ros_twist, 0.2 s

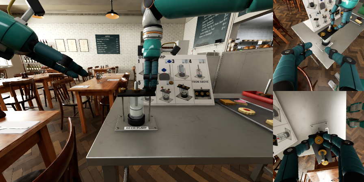R 544 -50 997, 0 0 -100, -99 17 0, 24, tips 0 -21 145, 12 20 146, -12 20 146. L 465 154 1057, 58 -55 -60, -68 -73 1, 33, tips 0 26 145, 12 -25 146, -12 -24 146. Base. Head 0 17. Camera 202 0 1085, 95 0 -30, 0 -100 0

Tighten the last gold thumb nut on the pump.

right_twist: {linear: {x: 0.000, y: 0.007, z: 0.016}, angular: {x: 0.00, y: 0.01, z: 2.22}}
right_gripper: {position: 0.026}
right_thumb: {thumb_x: 0.000, thumb_y: -0.010, thumb_z: 0.000}
right_index: {index_x: 0.000, index_y: 0.000, index_z: 0.000}
right_middle: {middle_x: 0.000, middle_y: 0.000, middle_z: 0.000}
left_twist: {linear: {x: 0.000, y: 0.000, z: 0.000}, angular: {x: 0.00, y: 0.00, z: 0.00}}
left_gripper: {position: 0.033}
left_thumb: {thumb_x: 0.000, thumb_y: 0.000, thumb_z: 0.000}
left_index: {index_x: 0.000, index_y: 0.000, index_z: 0.000}
left_middle: {middle_x: 0.000, middle_y: 0.000, middle_z: 0.000}
cmd_vel: {linear: {x: 0.000, y: 0.000}, angular: {z: 0.00}}
head: {pan: 0.00, tilt: 0.00}
